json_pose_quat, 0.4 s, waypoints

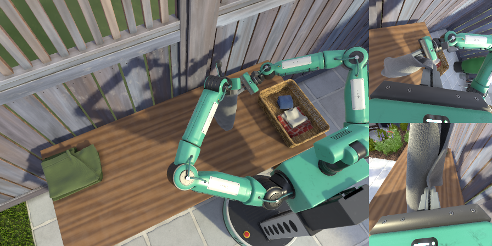R 585 112 1161, 1 88 -47, 95 14 28, 3. L 544 151 1334, 19 -72 -67, -58 -63 52, 3. Base. Camera 46 667 2326, 39 -19 -90, -43 -90 1
{"right": {"position": [0.585, 0.112, 1.161], "rotation": [0.298, -0.504, -0.694, -0.419], "gripper": 0.003}, "left": {"position": [0.544, 0.151, 1.334], "rotation": [0.353, 0.879, -0.247, 0.205], "gripper": 0.003}, "base": [0.000, 0.000, 0.000]}

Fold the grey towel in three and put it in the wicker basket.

{"right": {"rotation": [0.298, -0.504, -0.693, -0.420], "gripper": 0.000}, "left": {"position": [0.543, 0.147, 1.335], "rotation": [0.221, 0.895, -0.318, 0.223], "gripper": 0.001}}
